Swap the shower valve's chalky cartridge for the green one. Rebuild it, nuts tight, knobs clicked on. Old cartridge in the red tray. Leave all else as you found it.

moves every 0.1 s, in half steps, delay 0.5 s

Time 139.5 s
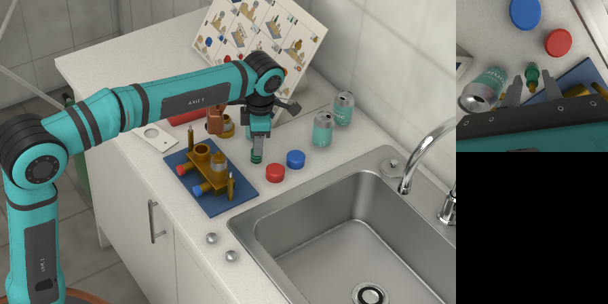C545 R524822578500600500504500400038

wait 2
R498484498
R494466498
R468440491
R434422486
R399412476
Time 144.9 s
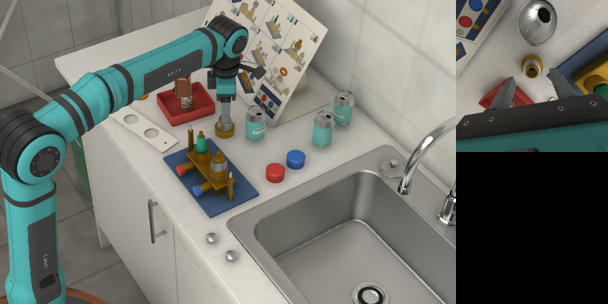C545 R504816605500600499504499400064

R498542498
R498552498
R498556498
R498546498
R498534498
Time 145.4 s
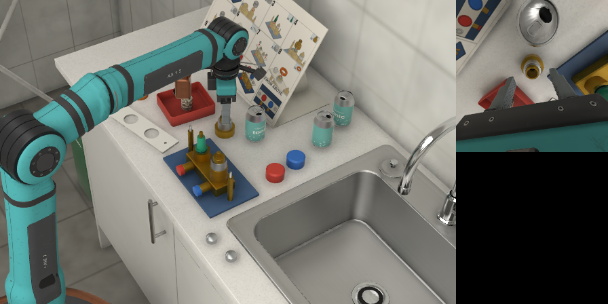C545 R504818605500600500504500400064

R498520498
R498514498
R498506498
R498502498
hold
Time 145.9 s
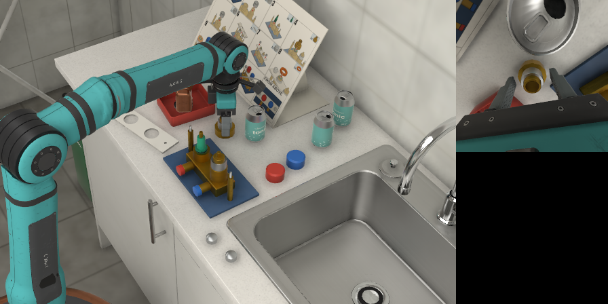C545 R504829605500600500504500400064

R500498498500500500478
hold
hold
R498496498
hold
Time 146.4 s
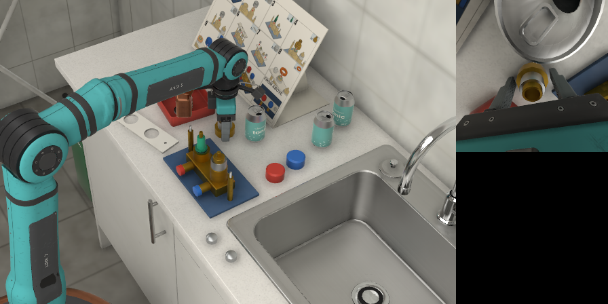C545 R504832605500600500504500400064

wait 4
R498494496
hold
hold
R498482498
R496464496
R491432482500492498500
R482402461500482498500
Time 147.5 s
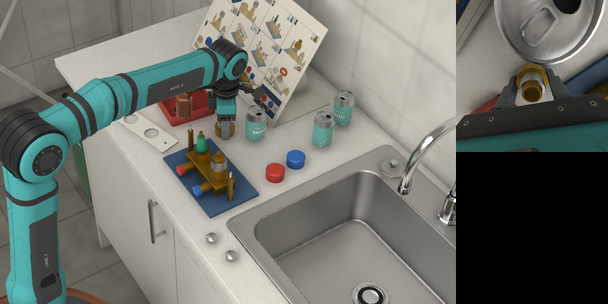C545 R504832605500600500504500400053

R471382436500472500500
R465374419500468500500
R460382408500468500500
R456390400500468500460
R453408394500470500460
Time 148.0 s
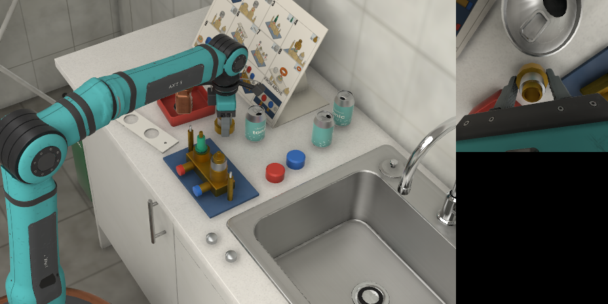C545 R504825603500600500507500400053

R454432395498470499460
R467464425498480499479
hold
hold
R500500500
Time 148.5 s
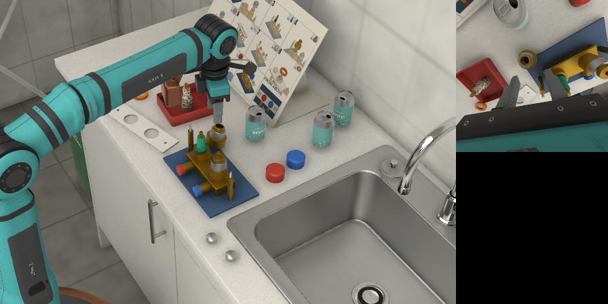C545 R496800585500600501530501405031

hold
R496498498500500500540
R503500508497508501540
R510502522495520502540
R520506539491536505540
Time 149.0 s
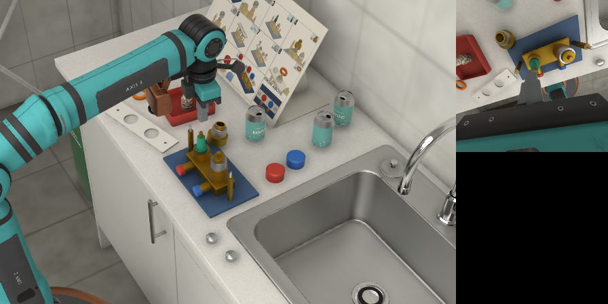C545 R491794574500600500541500409000

R524514553487546506524
R531524561485556508500
R533532566482562508500
R534540566482566509500
R530550564481568509500
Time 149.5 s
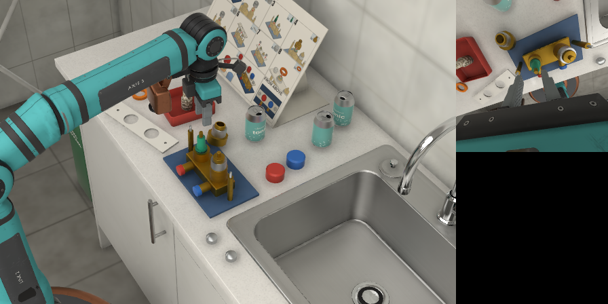C545 R492794576500600498534499406052

R524558553482564509500
R516564542485556508500
R509562527489538505500
R502556512494520502500
R496540502
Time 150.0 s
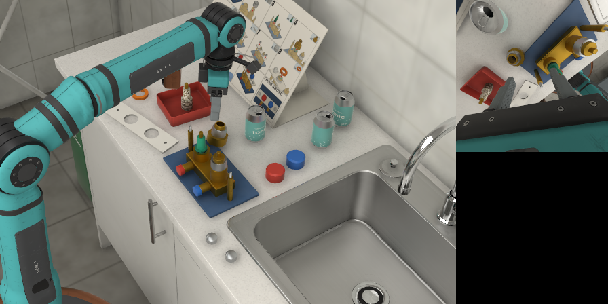C545 R499801590490599488491487401065

hold
hold
hold
R499500498
R496510495503500501500
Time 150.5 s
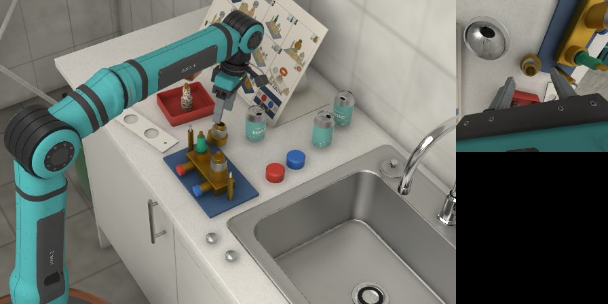C545 R502814597481597482460476411065

R493526494504500500500
R489542490
R487554486
R488550488
R489540490
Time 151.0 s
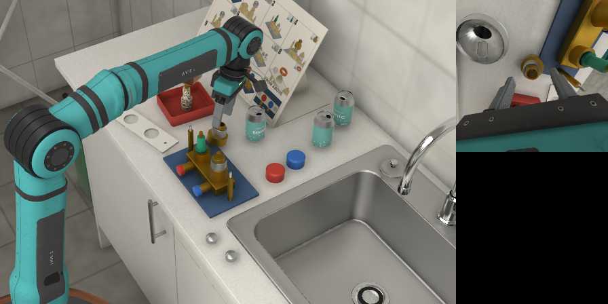C545 R502817597481597483460477411065

R492526492
R495516493
hold
hold
R497498499
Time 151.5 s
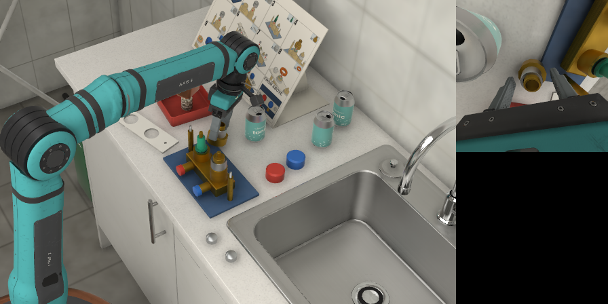C545 R500827595481597484460478411065

R497498499500500500475
hold
hold
hold
hold
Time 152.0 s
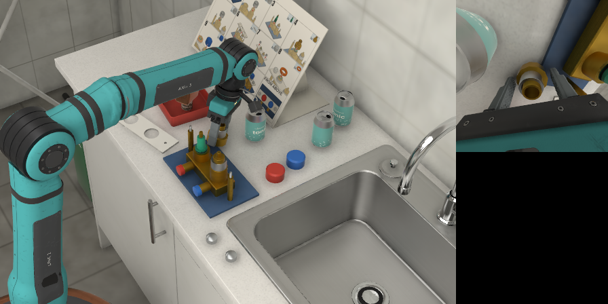C545 R499829595481597484460478411065

hold
R499486498
R499472498502500499500
R502454499509502490500
R503444501517502479500
R505446502524502470500
R506452504525502469500
R504454503518500478500
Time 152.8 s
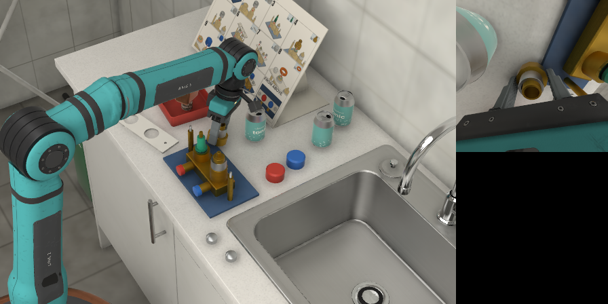C545 R499828595481597484460478411053

R499446498510496489500
R491426482503472496500
R482412462502446499500
R469402433500422500500
R460406412500412500500
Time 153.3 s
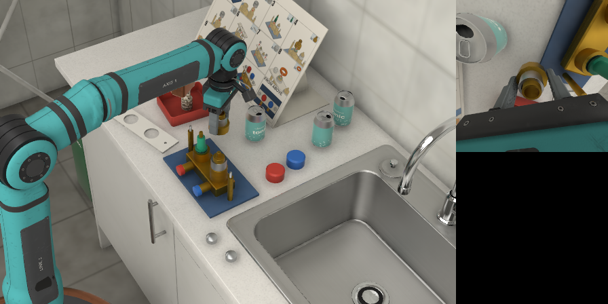C545 R500818596499600499457498410053

R456424400498412498500
R456446402498416500500
R466482422498432500500
R477510447498450500500
R490518475498474499500
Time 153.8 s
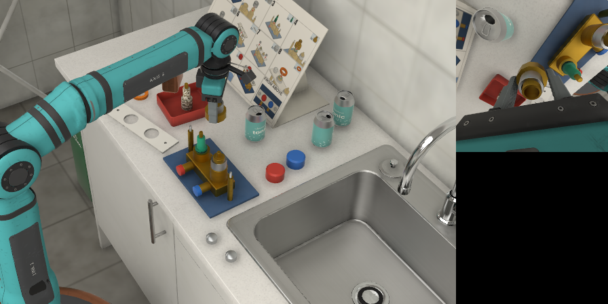C545 R496800587500600501496501400053

hold
R497500496500498500500
hold
hold
R498496499
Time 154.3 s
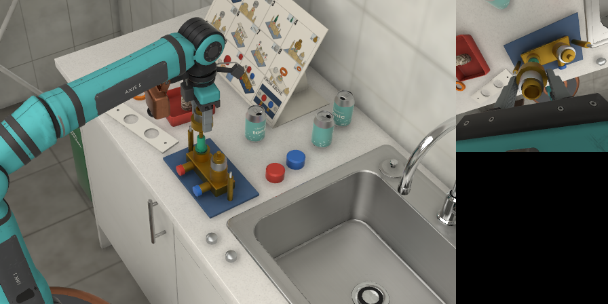C545 R490796571501600500543500410053

hold
hold
R500498500
hold
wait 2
R496496498
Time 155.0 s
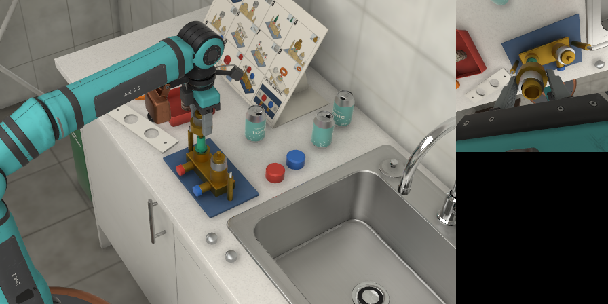C545 R490797571500600500544500410053

hold
R496502498
R498514499
R498528499
R498544499
R496552498
R496556498
R497552496
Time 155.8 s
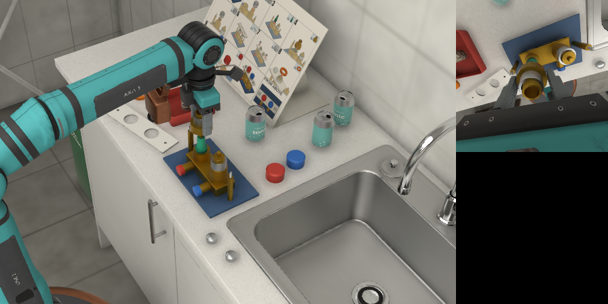C545 R490798571500600500544500410053

R499546497
R499536497
R498526499
R498516499
hold
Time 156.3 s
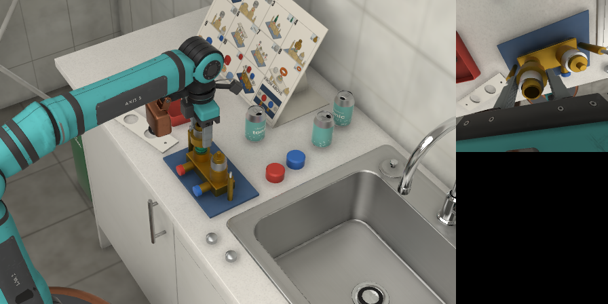C545 R490810572500600500544500410053

hold
R498500499500546500500
R498500499500592500500
R498500499500630500500
R498500500500636500500
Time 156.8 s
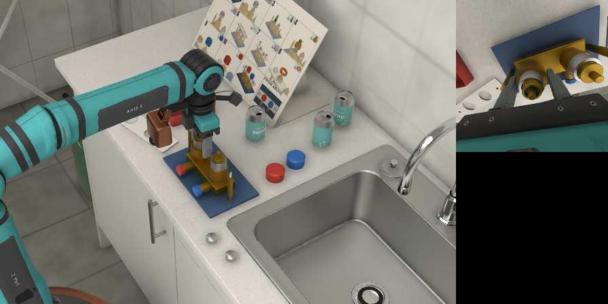C545 R490816571500600500544500410053

R500500498500638500500
R500500498500638500500
R499500498500638500500
R499500498501638502500
R499500499501638501500
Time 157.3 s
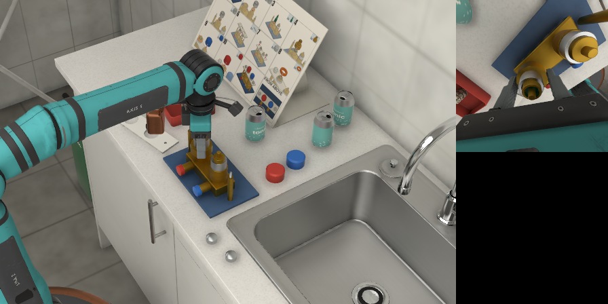C545 R490816571500600500482500402053

R498500499502638501500
R499498497500636500500
R498498498500636500500
R498498498500636500500
R498498499500638500500
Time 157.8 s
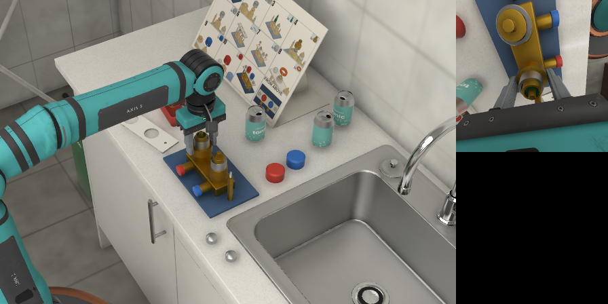C545 R490816572500600500406500467053

R499498498500638500500
R499498498500636500500
R498498499500636500500
R498498499502636501500
R498498500502636500500
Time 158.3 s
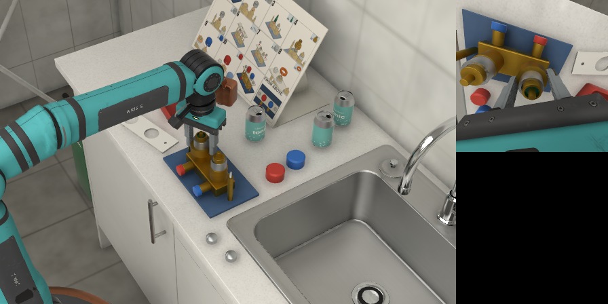C545 R490816572500600500424500565053

R498498498502636500500
R498498498502636500500
R497498499502638499500
R497498499502636499500
R499498499500636500500
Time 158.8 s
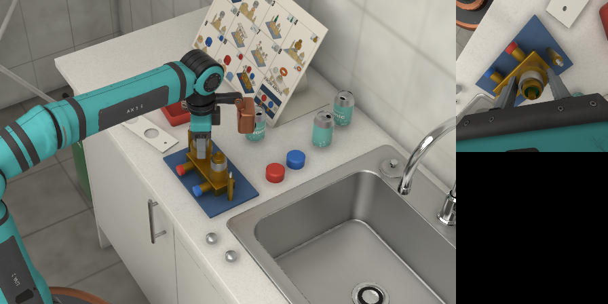C545 R490816571500600500519500598053

R498498499500636500500
R498498499500636500500
R498498500500636500500
R498498500500628500500
R500498500502590499500
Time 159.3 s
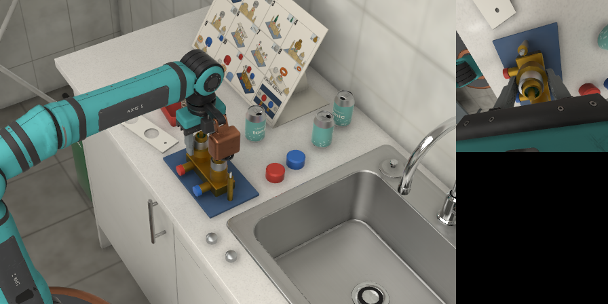C545 R490816571500600500594500533053

R499498498502546499500
hold
hold
hold
R499498498500500500510
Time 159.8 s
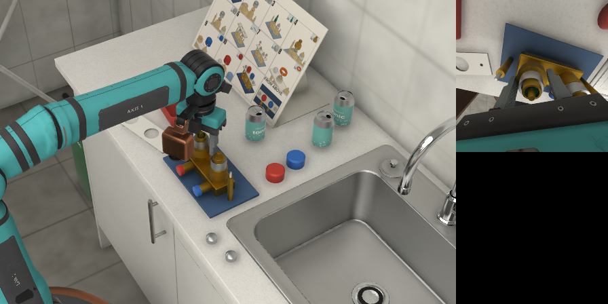C545 R490816571500600500580500440053

R499498498500500500507
hold
hold
R497498500500474500500
R497498500500430500500
R499498498500388500500
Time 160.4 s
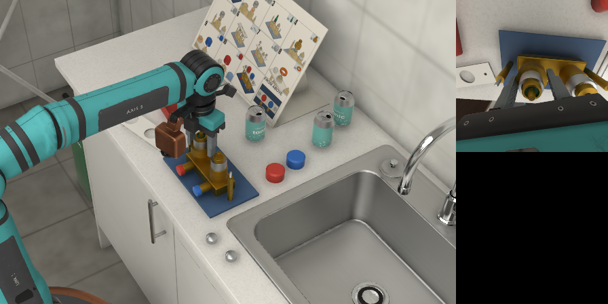C545 R490816571500600500577500436063

R499498498502368499500
R499498498501364497500
R498498500500364498500
R498498500500364498500
R498498499500364500500
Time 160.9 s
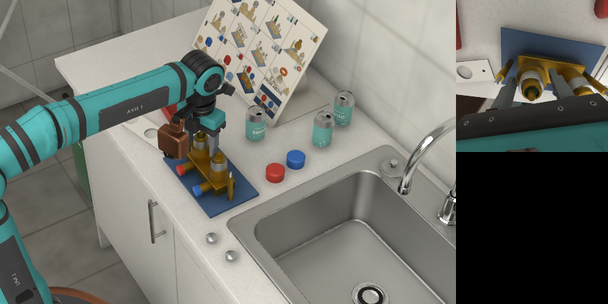C545 R490816572500600500590500456060

R499498497500364500500
R497496497500364500500
R499496498502364499500
R497498499502364499500
R498498499501364498500
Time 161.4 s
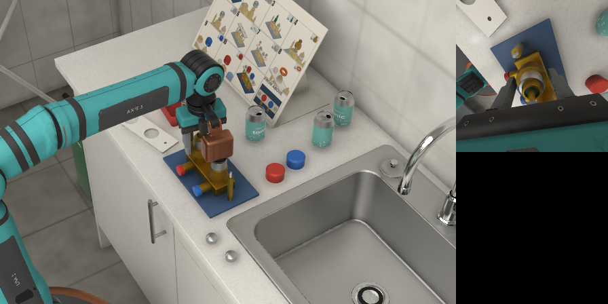C545 R490816572500600500584500555060

R498498498500362498500
R498498498500364500500
R499498497500364500500
R498498499500364500500
R499496499500364500500
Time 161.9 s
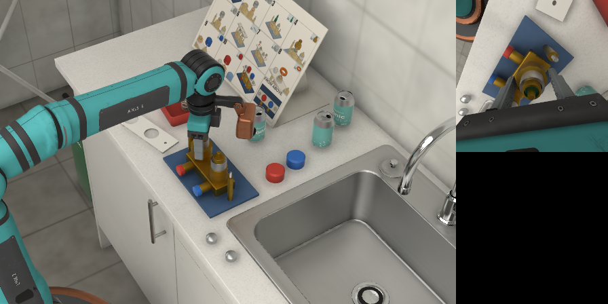C545 R490816572500600500494500600060

R499498498500364500500
R499498498500364500500
R498498498500388500500
R498496498500432500500
hold
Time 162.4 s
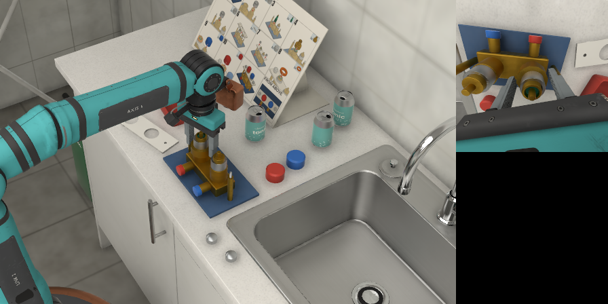C545 R490816572500600500411500545060

hold
R498498499502502501460
R498498499502502501460
R498498499500500500460
R498498499500500500490
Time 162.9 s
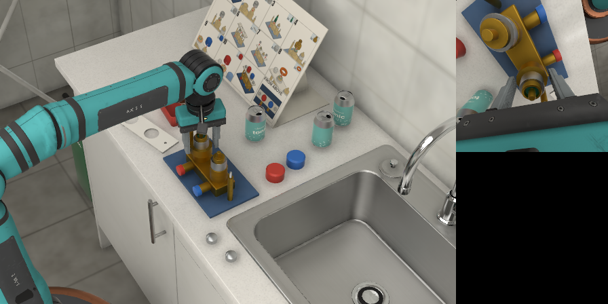C545 R490816571501600500406501465060

R498498499500526500490
R498498499500570500490
R498498499500612500500
R498498500500630500500
R498498498500636500500
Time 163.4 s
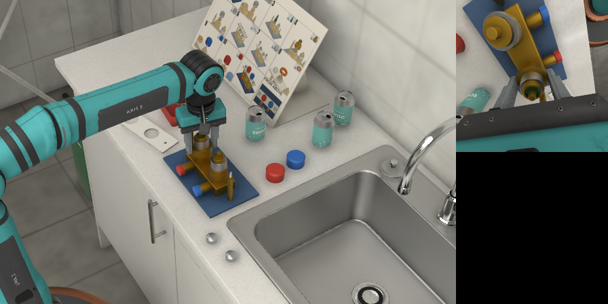C545 R490816571500600500406500465053

R498498498500636500500
R499498498500636500500
R499498498501636502500
R499498499501636501500
R498498499502636501500
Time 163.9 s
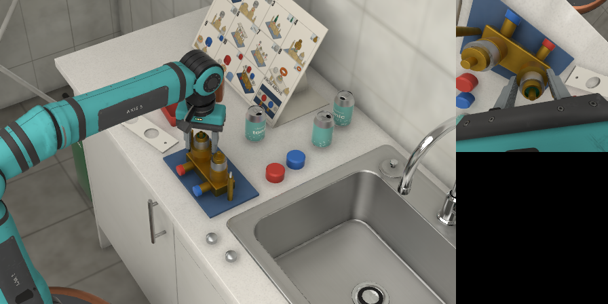C545 R490816571500600500408500539053

R498498499502636501500
R498498500502638500500
R498498498502638500500
R498498499502636499500
R499498498502636499500
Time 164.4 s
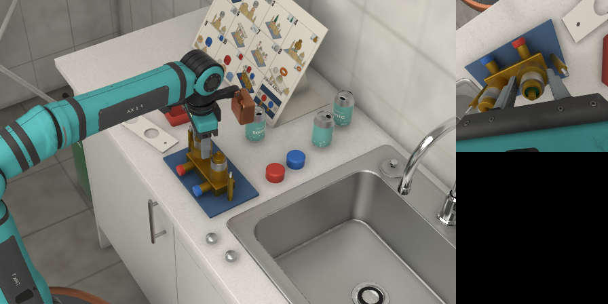C545 R490816571500600500487500599053

R499498498500636500500
R498498499500636500500
R498498499500636500500
R498498500500636500500
R498498498500636500500
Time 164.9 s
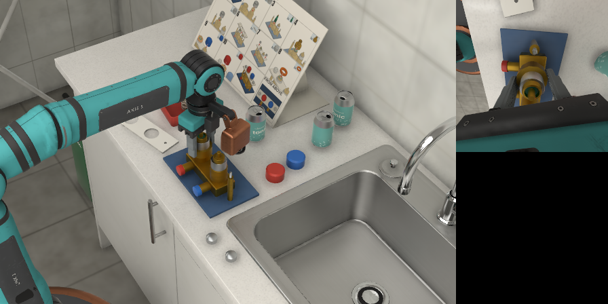C545 R490816571500600500580500560053

R498498498500612500500
R499498498500568500500
R499498498500526500510
R499498498500504500508
hold
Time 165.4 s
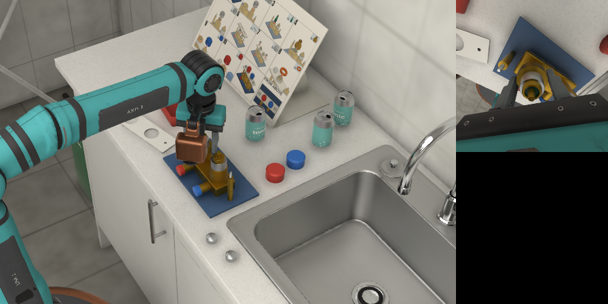C545 R490816571500600500592500461053

hold
hold
hold
R499498498500454500500
R499498498500408500500
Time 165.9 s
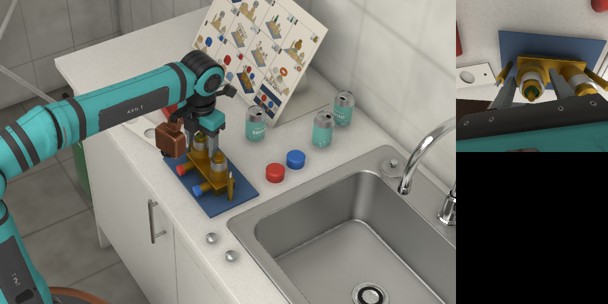C545 R490816571500600500577500436061

R499498498500370500500
R497498499499364498500
R498498499499362498500
R498498498500364498500
R498498498500364500500
R498498499500364500500
R498498499500364500500
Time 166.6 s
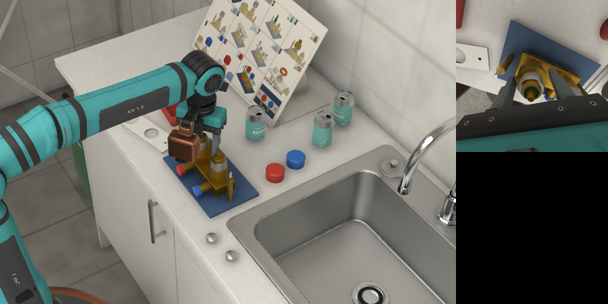C545 R490816571499600500599501485061

R497498500501364499500
R499498498502364499500
R497498499502362499500
R498496498500364500500
R498496498500364500500
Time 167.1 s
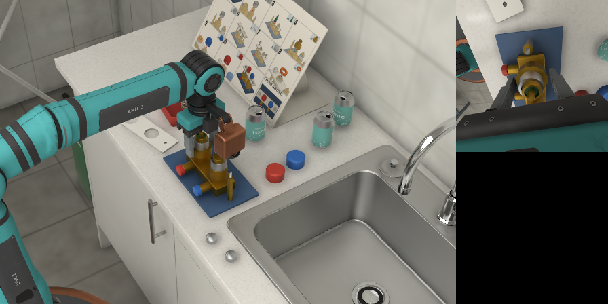C545 R490816572500600500563501578061

R499496498500364500500
R499498497502364501500
R498498499500364500500
R499498498500364500500
R497498499500364500500
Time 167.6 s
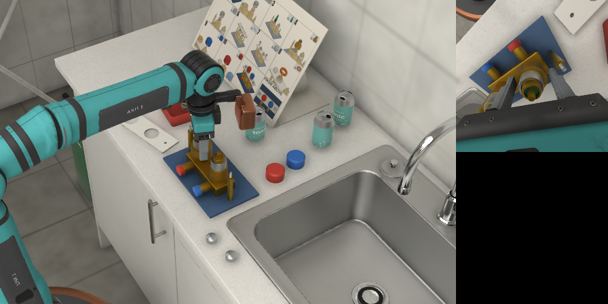C545 R490816572500600500464500593061

R498498499500372500500
R498498498502410500500
R498498498502454500500
hold
R498498499499500502460
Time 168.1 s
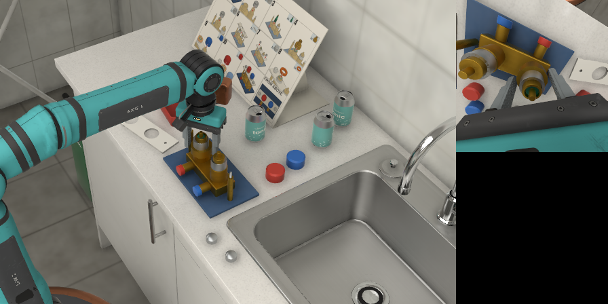C545 R490816572500600500401500515061

R498498499500502500460
R498498499500502500460
R498498499500500500490
R498498499500508500490
R498498499500546500490
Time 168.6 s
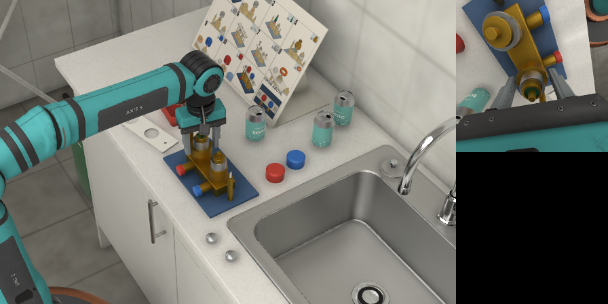C545 R490816571500600501406500465060

R498498499500592500500
R498498499500624500500
R498498500500634500500
R498498500500636500500
R498498499500638500500
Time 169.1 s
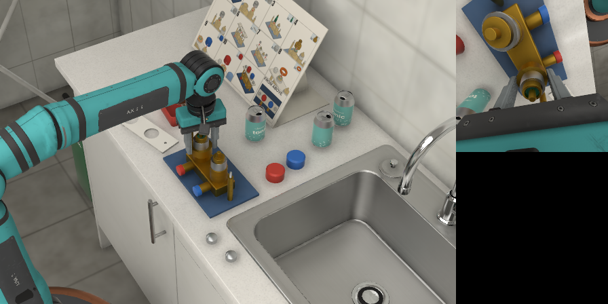C545 R490816571500600500404500472053

R499498498500638500500
R499498498500636500500
R498498499500636500500
R498498499500636500500
R498498500500636500500
